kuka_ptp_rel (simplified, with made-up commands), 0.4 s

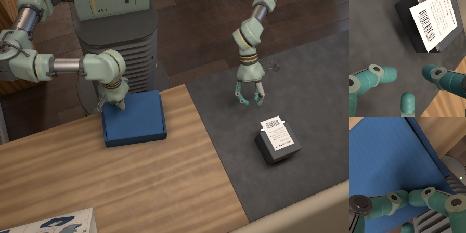R joints 107 23 -92 99 -110 112 21, 467 -65 980, -2 1 -100, -95 -32 2, 26, tips 0 -6 143, 7 5 142, -42 24 146. L joints 87 73 -83 116 -145 80 37, 561 412 943, 67 7 -74, 72 18 67, 34, tips 0 28 146, 20 -12 146, -20 -12 146. Torso joints 276. Base. Camera 980 -70 2024, -36 16 -92, 26 96 6

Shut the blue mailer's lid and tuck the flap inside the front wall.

R: PTP_REL {A1 0.23, A2 1.21, A3 0.02, A4 0.60, A5 -0.44, A6 0.29, A7 2.84}
R: GRIP(24.6)
L: PTP_REL {A1 -2.79, A2 0.24, A3 -3.66, A4 -4.09, A5 -3.32, A6 -11.31, A7 3.68}
L: GRIP(35.3)
L: SET_thumb({thumb_x 0.0, thumb_y -3.2, thumb_z 0.3})
L: SET_index({index_x 0.5, index_y 0.6, index_z 0.1})
L: SET_middle({middle_x 0.1, middle_y 0.0, middle_z 0.1})
